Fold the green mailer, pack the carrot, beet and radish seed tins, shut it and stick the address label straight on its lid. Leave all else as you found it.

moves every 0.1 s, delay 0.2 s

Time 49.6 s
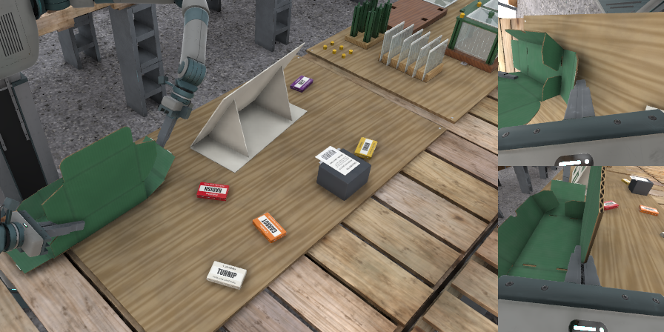C543 R392757467560550563572500431002e274723460 L431756541459579455527558577000e452674651

L468485488503472507520e500468492
L468490490503474506500e500468486
L469493493504476505500e500474483
L469497495506477504500e501489482
L470499496508478504520e502506483
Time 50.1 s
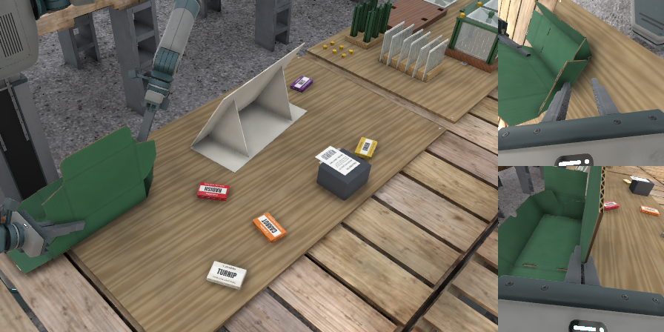C543 R392757467560549563572500431002e274723460 L420749536470578445488554583045e452662650

L469500495509475504500e503522481
Re501503502 L468500494510473504540e504533476
Re501503502 L469503490508474500540e503536466
L473505483505479495528e501540456
L478508477503485490520e498549449
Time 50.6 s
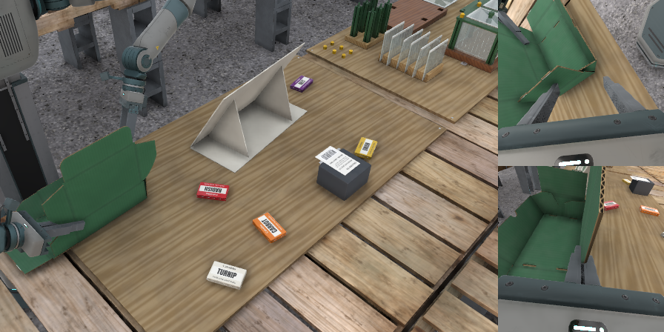C543 R392757467560549563572500431002e274723460 L408749534484584447459543581105e453663643

L486509472502492487500e494548446
L493511469503499485477e492543447
L500512471507507486500e491531452
L504515476513513488460e492515455
L504517484521514493479e491499451
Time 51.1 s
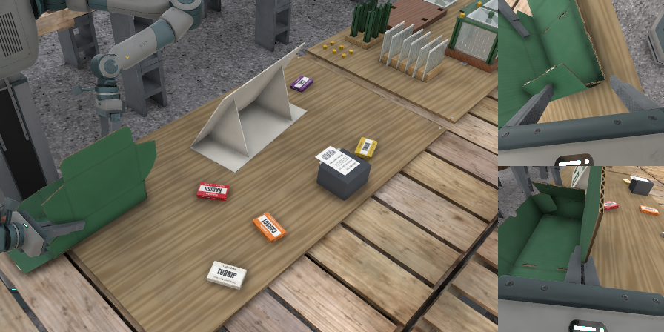C543 R392757467560550563572500431002e274723460 L402752525504587450454546576107e452680625

L503517492526513497496e490487449
L504517499527513499500e489484452
L506515505525515499507
L509513511520520499500
L513509512514525500521
